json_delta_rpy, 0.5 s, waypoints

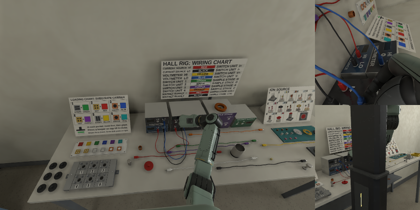R 260 666 127, 5 65 -76, -99 11 3, 0, tips 19 44 148, 22 69 151, 8 54 77, -13 52 68. Base. Head 86 42. Camera 35 82 841, 5 74 -67, 100 -7 0

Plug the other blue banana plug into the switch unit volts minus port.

{"arm": {"position": {"x": 2.3, "y": 12.3, "z": -0.8}, "rotation": {"roll": 0.2, "pitch": 0.0, "yaw": 0.0}, "thumb": {"thumb_x": 6.0, "thumb_y": 36.5, "thumb_z": -17.0}, "index": {"index_x": 8.0, "index_y": -38.0, "index_z": -20.0}, "middle": {"middle_x": 0.0, "middle_y": 0.0, "middle_z": -0.8}, "ring": {"ring_x": 0.0, "ring_y": -0.1, "ring_z": -1.0}}, "base": {"forward": -0.1, "left": 0.0, "turn_left": 0.0}}
